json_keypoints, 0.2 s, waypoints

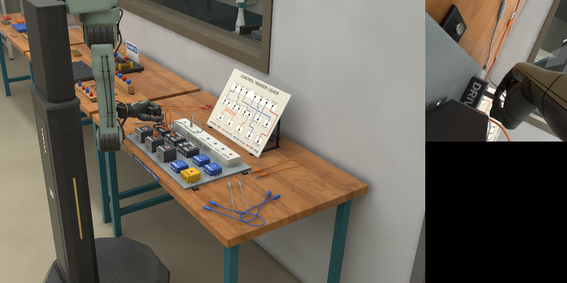R 423 209 80, 72 -64 -25, 66 75 0, 0, tips 21 46 128, 25 64 130, 8 53 77, -14 50 69. Base. Camera -572 -1848 1078, 47 76 -44, 85 -52 1
{"arm": {"points": [336.4, 286.1, 110.0, 416.7, 201.4, 80.4, 429.9, 216.3, 80.3], "thumb": [21.4, 46.3, 128.1], "index": [24.9, 64.5, 130.4], "middle": [8.4, 53.3, 76.8], "ring": [-13.5, 50.5, 68.6]}, "base": [0.0, 0.0, 0.000]}

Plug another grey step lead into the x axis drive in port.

{"arm": {"points": [336.3, 284.1, 98.9, 416.4, 199.1, 69.5, 429.7, 214.1, 69.2], "thumb": [24.4, 60.2, 120.1], "index": [27.9, 49.5, 121.4], "middle": [8.4, 53.4, 76.4], "ring": [-13.5, 50.6, 68.1]}, "base": [0.1, 0.0, 0.000]}
